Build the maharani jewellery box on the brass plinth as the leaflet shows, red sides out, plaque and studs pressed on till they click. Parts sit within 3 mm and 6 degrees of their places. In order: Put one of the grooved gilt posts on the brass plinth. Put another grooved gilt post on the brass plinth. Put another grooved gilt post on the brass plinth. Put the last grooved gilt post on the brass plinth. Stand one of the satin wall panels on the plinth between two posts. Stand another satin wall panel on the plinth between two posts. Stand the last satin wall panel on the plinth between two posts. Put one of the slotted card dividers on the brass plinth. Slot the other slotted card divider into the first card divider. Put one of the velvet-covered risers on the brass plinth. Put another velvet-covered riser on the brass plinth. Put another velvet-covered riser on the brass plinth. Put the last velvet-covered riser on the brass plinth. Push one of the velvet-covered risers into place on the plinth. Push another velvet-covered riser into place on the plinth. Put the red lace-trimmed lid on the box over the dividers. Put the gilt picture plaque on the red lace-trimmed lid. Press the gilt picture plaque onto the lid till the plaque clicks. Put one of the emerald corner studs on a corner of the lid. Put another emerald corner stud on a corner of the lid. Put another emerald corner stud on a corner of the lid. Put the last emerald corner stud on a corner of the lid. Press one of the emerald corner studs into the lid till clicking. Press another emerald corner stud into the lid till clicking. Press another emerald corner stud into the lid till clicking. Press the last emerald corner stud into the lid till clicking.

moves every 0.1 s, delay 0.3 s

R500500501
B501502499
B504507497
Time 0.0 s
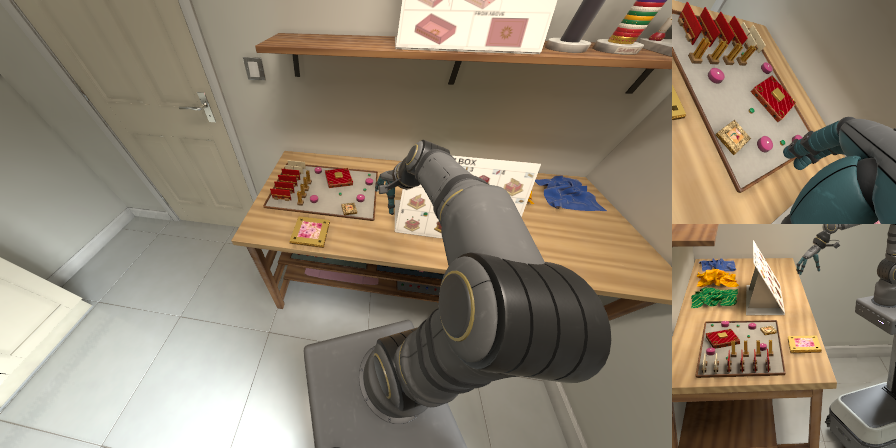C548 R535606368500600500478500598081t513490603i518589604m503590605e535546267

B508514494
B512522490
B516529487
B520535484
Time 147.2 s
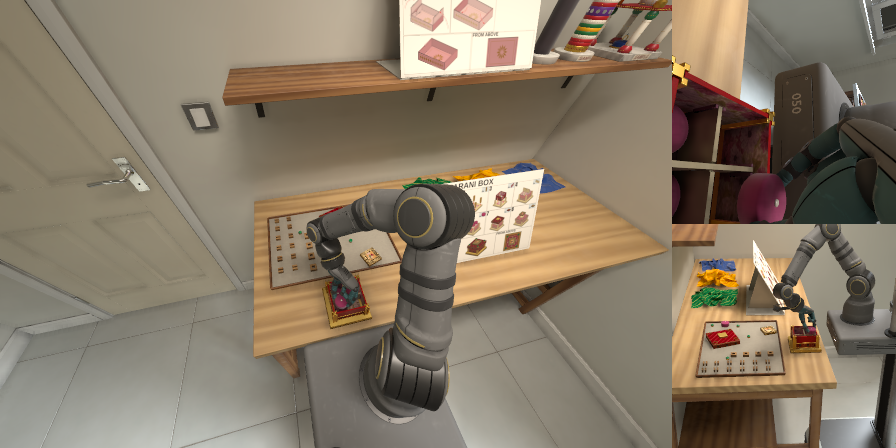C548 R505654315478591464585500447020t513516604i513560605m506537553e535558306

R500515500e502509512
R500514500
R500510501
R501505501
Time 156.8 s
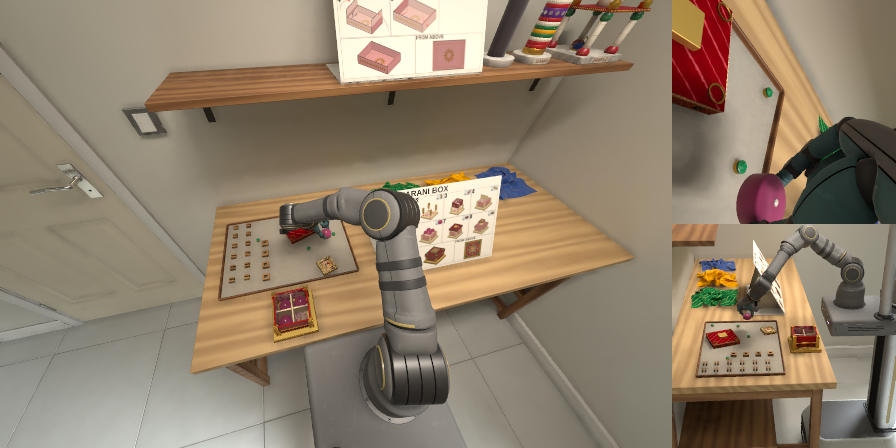C548 R491656378540591491525499597020t513516605i513560605m506537555e525572320

R484498433499509500500e488492489
R485499433499509500500e486493490
R485499433499509500500e484496490
R485500433499509500500e482498491
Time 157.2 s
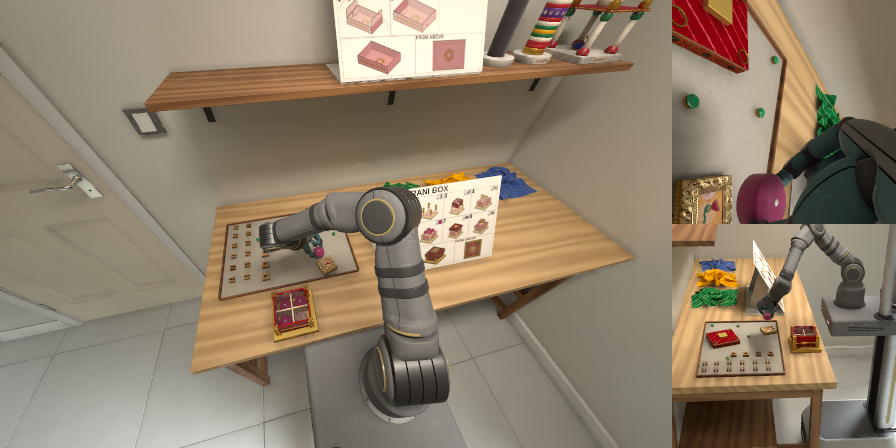C548 R485652354539591486535499594020t513516605i513560605m506537553e522565313

R485500436499508500500e480501493
R486501441499508500500
R489503454499506500500
R493506468499504500500
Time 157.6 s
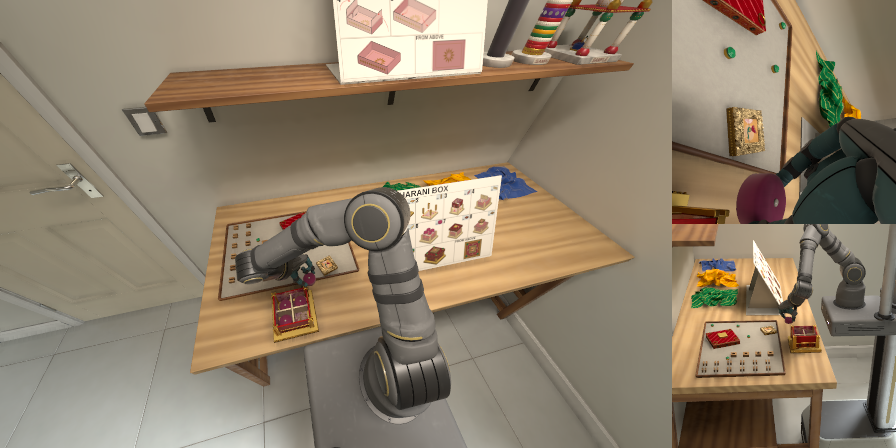C548 R479652326537591481546499589020t513516605i513560605m506538553e514563309

R497505484499502500500
R499502494
hold
hold
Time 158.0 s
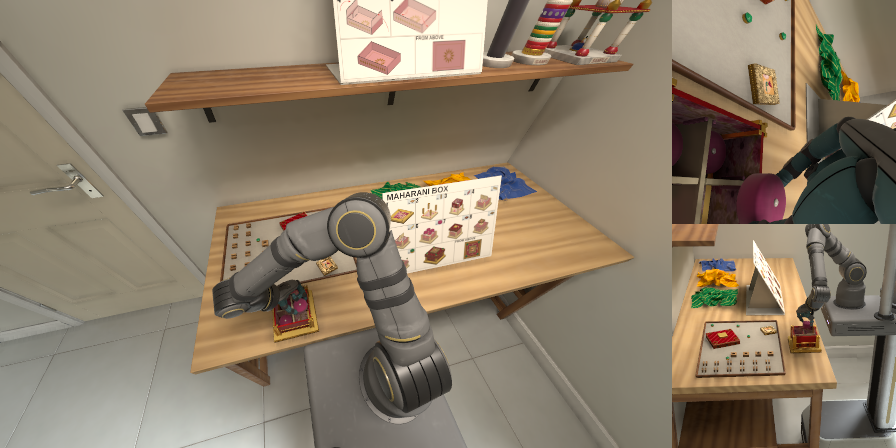C548 R475653311536591479552499585020t513516605i513560605m506538553e510564308

hold
R502501501
R502502501
R502503501
R501504501
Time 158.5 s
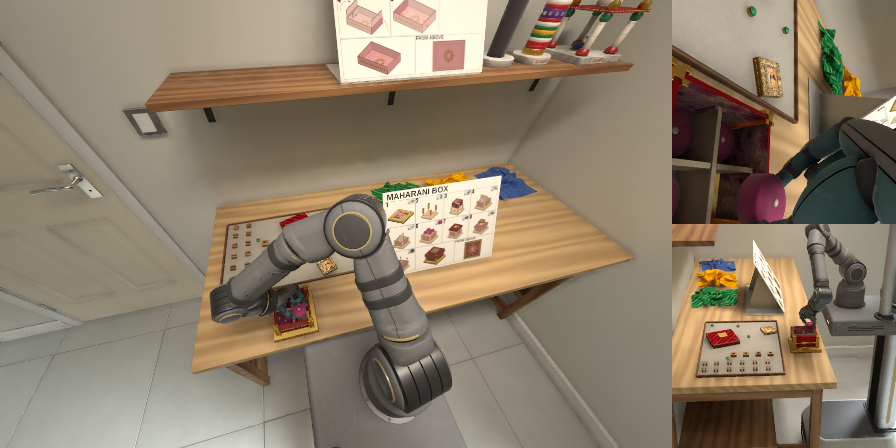C548 R474654309536591478553500585020t513516605i513560605m506538553e509564308

R501508501
R501512500
R501515500
R501514500
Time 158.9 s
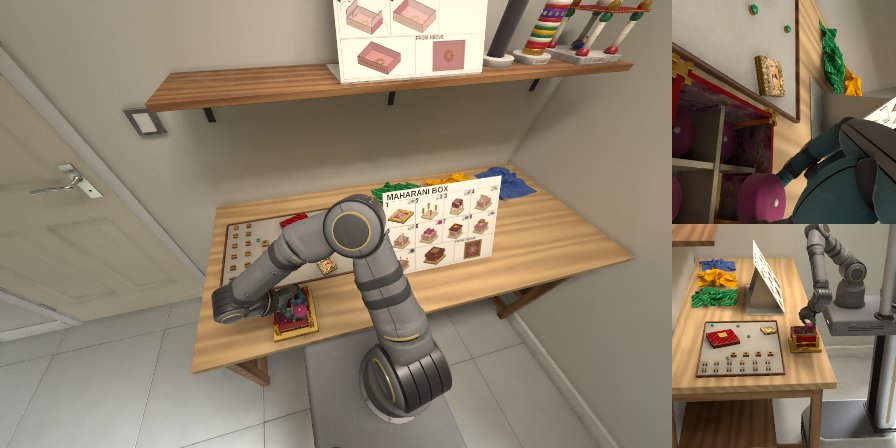C548 R475656309536591478553500585020t513516605i513560605m506538553e508565308

R501510501
R501505501
hold
hold
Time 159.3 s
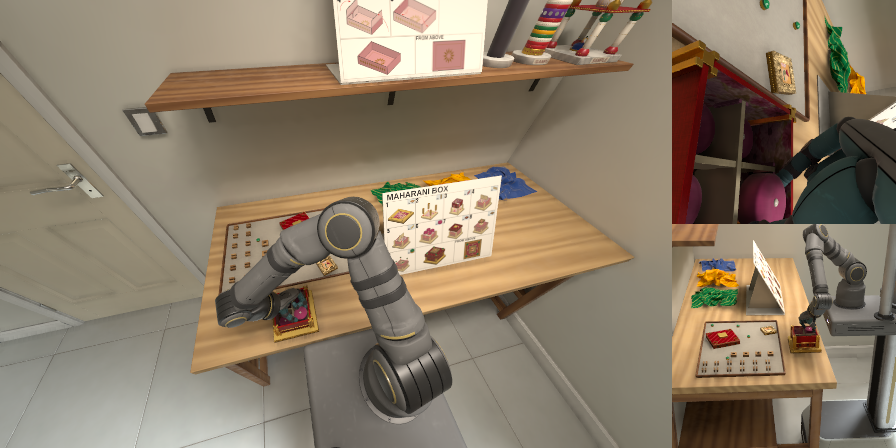C548 R475661309536591478553500585020t513516605i513560605m506538553e506567310

hold
Rt500504499i500496499
Rt499500500i500499500
Rt500499500i500501500
Rt500499500i500502500
Rt500498500i500502500
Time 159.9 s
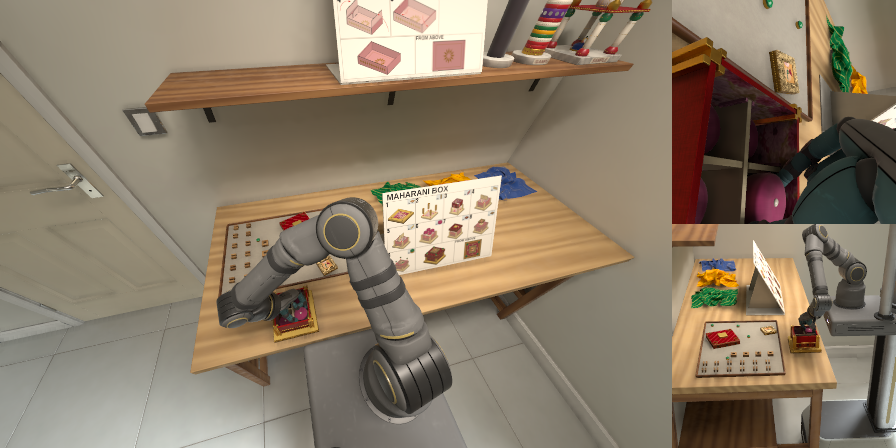C548 R475661309536591478553500585021t513516605i513561605m506538553e506568310

Rt500497500i500503500
hold
hold
R501496500
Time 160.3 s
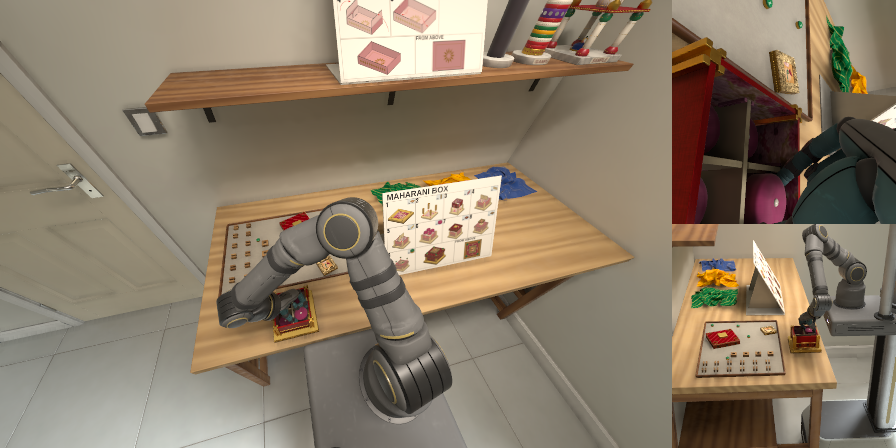C548 R475661309536591478553500585024t512514605i513563605m506538553e506568310

R501490500t501498500e505498500
R501485500e507495498
R501483501t500499500
R501485501
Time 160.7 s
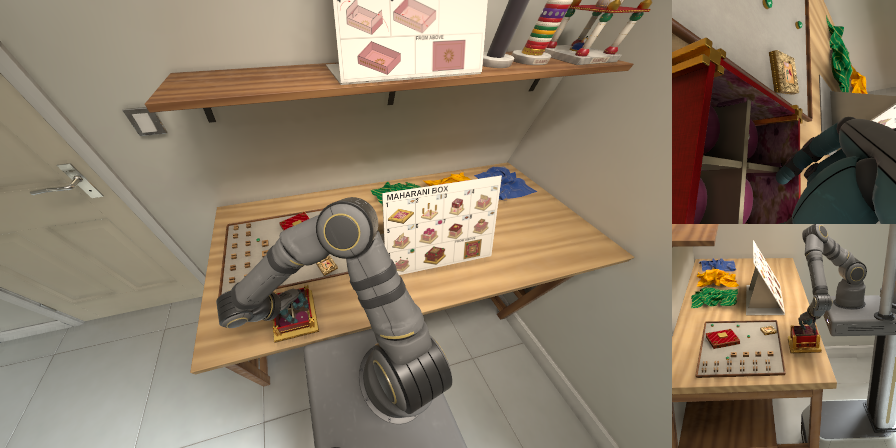C548 R475661309536591478553500585026t512513605i513564605m506538553e506568310

Rt499501500m500499503
Rt500501500m500500505
Rm500500505
Rt500501500m500500505
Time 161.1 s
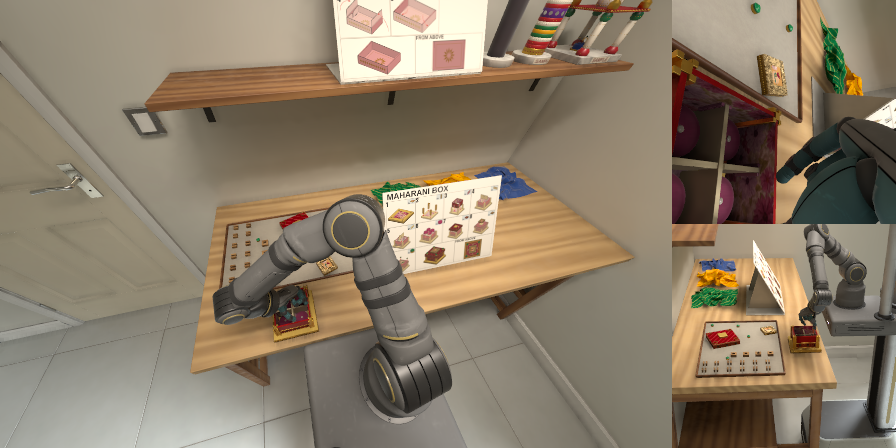C548 R475655309536591478553500585027t513512605i513565605m506538553e509565309

Rm500499504
R497497500500500503500t500495500i500506500m500499503
R492494500499499507500t500489500i500512500
R485491499498499515500t500484500i500516500
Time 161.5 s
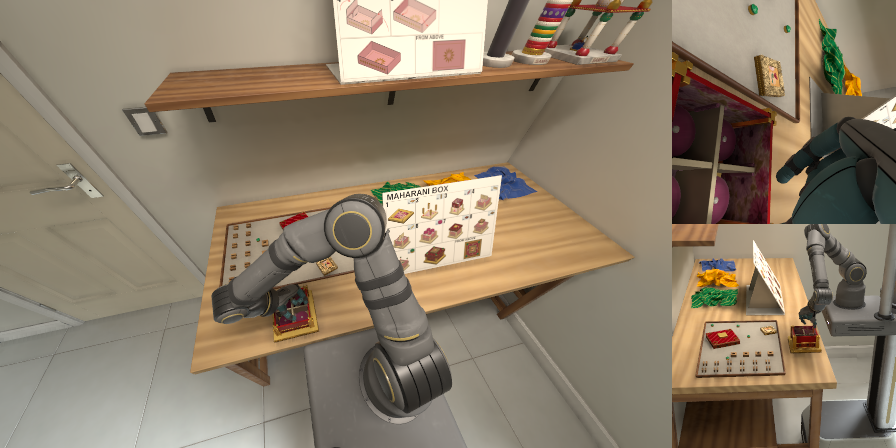C548 R475655309536591478553500585026t513512605i513565605m506537559e509565308

R478489498498498522500t500483499i500517499
R473491497497499527500t500486498i500513498e523484490
R471494497497499528500e522488493
R474498498496500525500
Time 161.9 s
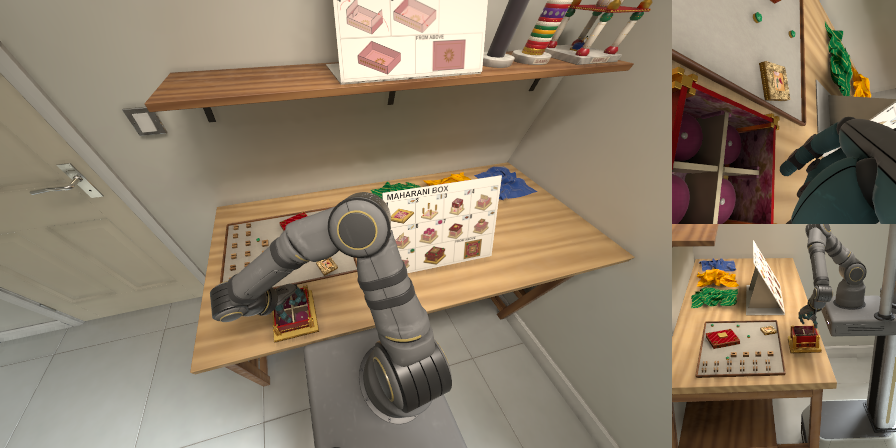C548 R471653309525594477551507585045t513500605i512579606m506536562e513561306

R480501499497500519500
R488502500498501512500
R495502500
hold
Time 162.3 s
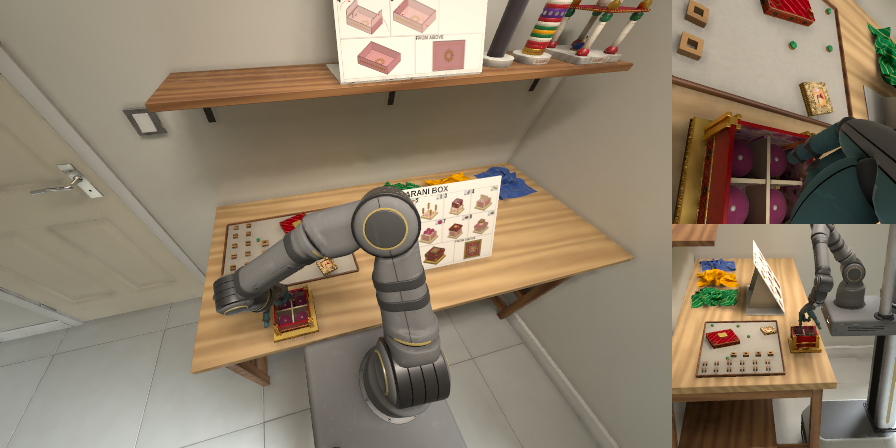C548 R459651308494596474545526585060t513490603i512588604m506536562e520557304

hold
hold
hold
hold
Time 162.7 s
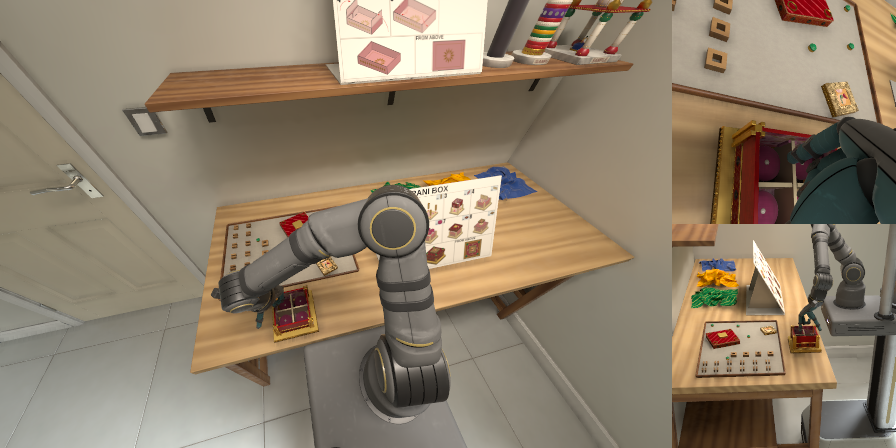C548 R457652308486595473544530585060t513489603i512588604m506536562e520557304

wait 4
R501512502500500501500
R501524503
R501528503
R501523501
R501515500
R501509500
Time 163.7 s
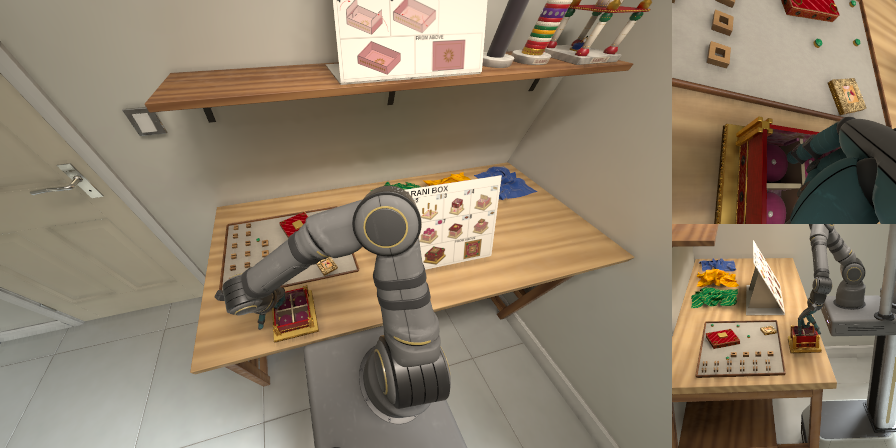C548 R457659308486595473543531585060t513489603i512588604m506536562e518560306

R500504501
hold
R499502499i501502499
R498502498
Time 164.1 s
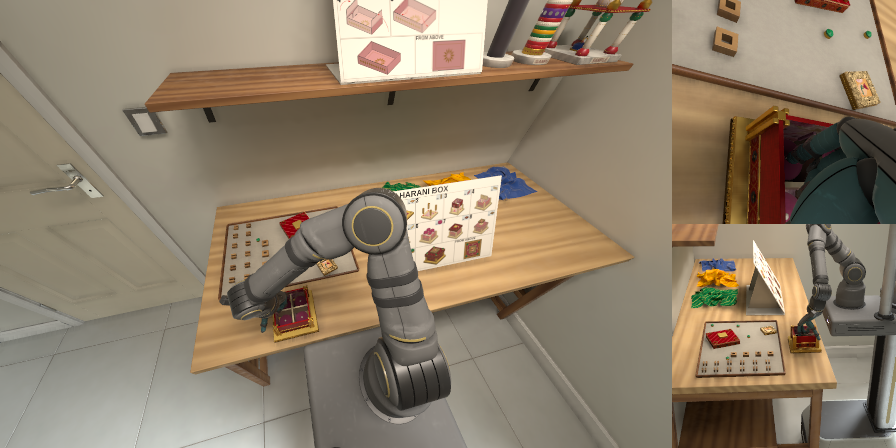C548 R457663308486595473543531585060t513489603i512588604m506536562e516561307

R499501498
R499500499
R500499500i502502499
Re503502504
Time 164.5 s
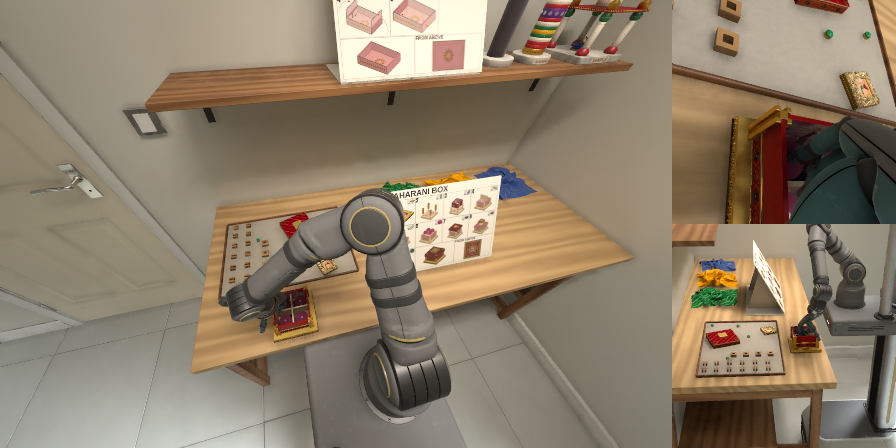C548 R456663308486595474543530585060t513489603i512588604m506536562e515562307

R501497500i501503499
R501495500i500504498
R501489500
R501483501i499502499
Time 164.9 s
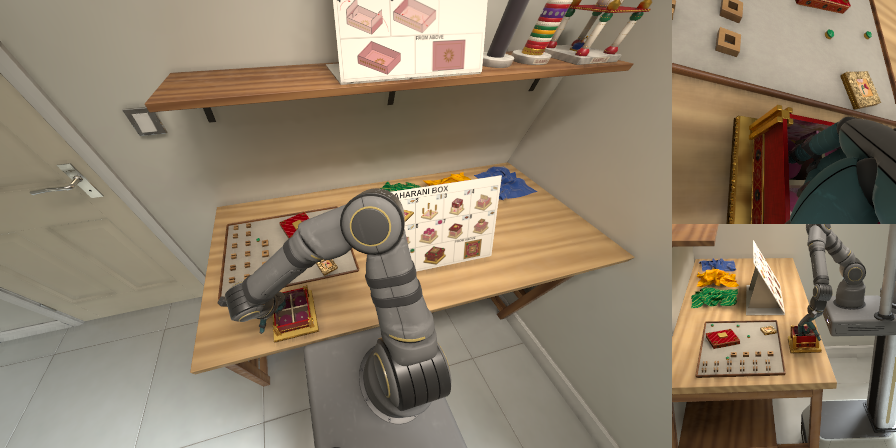C548 R456662308486595473543531585060t513489603i514587605m506536562e515562308

R501477501
R500475500
R500481500
R500491500499500500500i500502499
